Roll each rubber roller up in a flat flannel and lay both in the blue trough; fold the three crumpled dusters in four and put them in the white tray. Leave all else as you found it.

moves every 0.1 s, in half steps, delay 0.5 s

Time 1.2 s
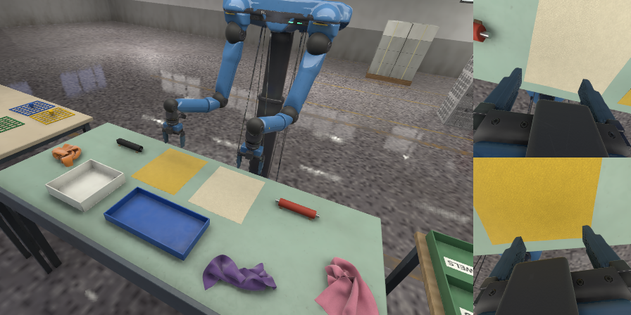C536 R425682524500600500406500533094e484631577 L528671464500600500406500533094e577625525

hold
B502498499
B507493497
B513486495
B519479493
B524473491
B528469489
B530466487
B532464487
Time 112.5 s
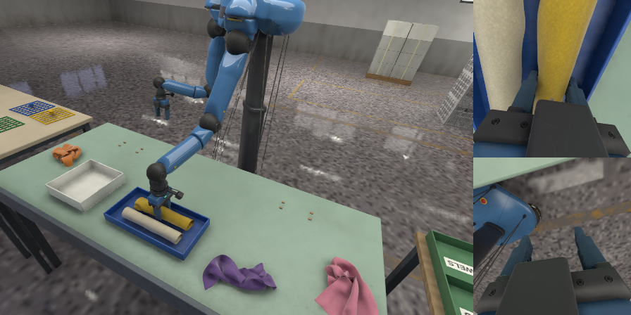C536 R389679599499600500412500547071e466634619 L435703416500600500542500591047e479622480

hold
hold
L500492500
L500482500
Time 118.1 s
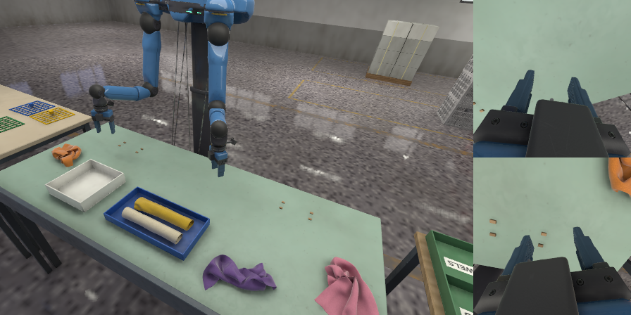C536 R324677535497600493400497499067e373633603 L489677464500600500450500587050e482630542

R440490490493532498500 L446496528503496501500
R441488492493534498500 L446496528502496499500
R441488492491534499496 L446494528500496500495
R443488491491532499500 L446494528
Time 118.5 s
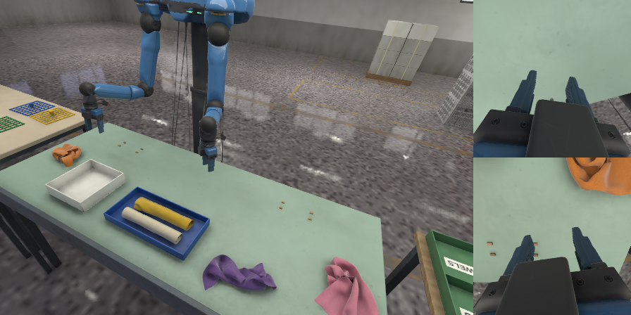C536 R311674533495599489403498525064e367631598 L477676470500600499447501585045e479632549

R447490492491530499500 L450494527501496502500
R467494494496520499500 L470496516
hold
R500498500
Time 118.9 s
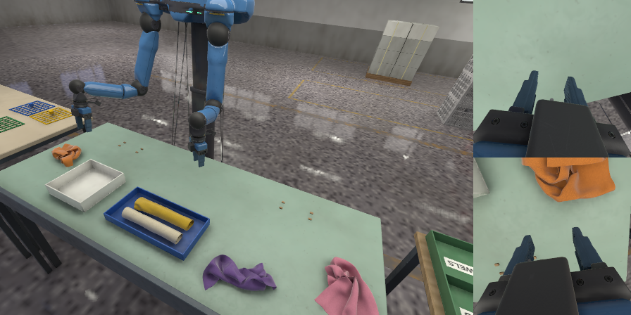C536 R297672531493599485413502549064e360629594 L464675477501600500444500583040e477633553

hold
hold
hold
hold
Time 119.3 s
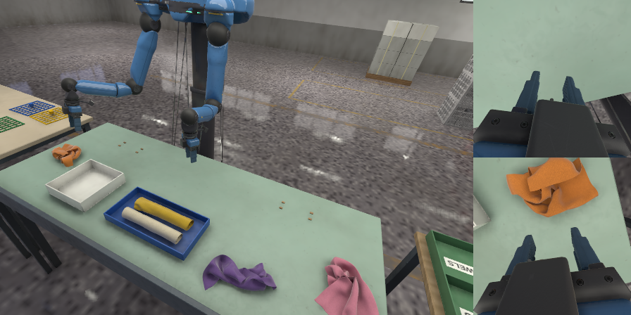C536 R288671529492598482423505564060e354626591 L456674481500600500442500582040e476633556

R499506492501488508497
R500514481502476518500 L500500500
R501516479503472522500
R501516479503472522500
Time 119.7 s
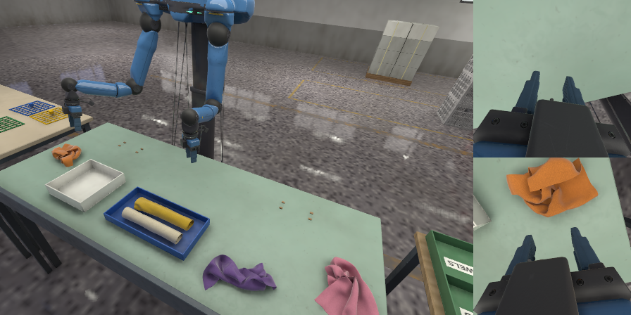C536 R288670529491598482423505564060e354626591 L456674481500600500442500582040e476633556

R500516479503472522494
R500516479505472522491
R500514479507474523500
R500514479507474523497
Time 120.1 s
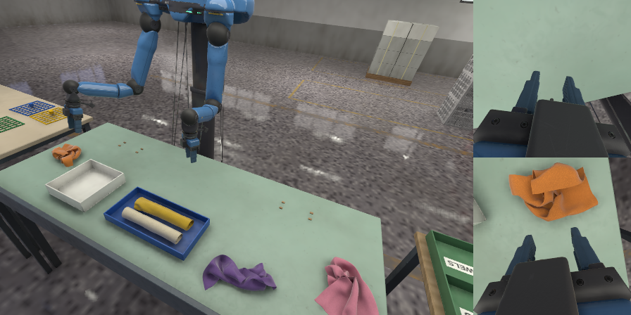C536 R288673527485597481416497554060e355627591 L456674481500600500442500582040e476633556

R500514479507474523500
R500514479507474523497
R500514479509474522500
R500516479511476522497
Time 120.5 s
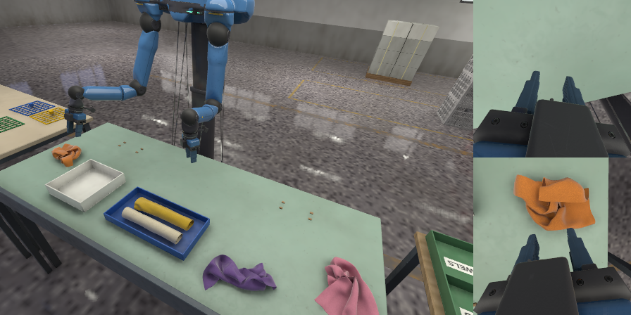C536 R288676522473594480408481535048e359628591 L456674481500600500442500582040e476633556

R501516479511476522500
R500514479511476522497
R500514479511476522500
R501514479514476523496
